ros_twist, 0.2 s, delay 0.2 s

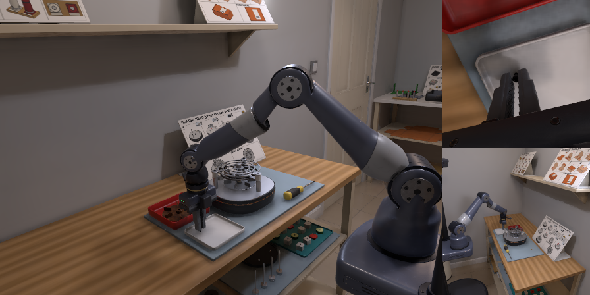R 556 253 37, 0 0 -100, -2 -100 0, 9. Base. Camera -108 803 571, 67 -67 -31, -72 -69 -5

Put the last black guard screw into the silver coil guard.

twist: {linear: {x: 0.000, y: 0.002, z: 0.025}, angular: {x: -0.01, y: 0.01, z: 0.02}}
gripper: {position: 0.000}
cmd_vel: {linear: {x: 0.000, y: 0.000}, angular: {z: 0.00}}
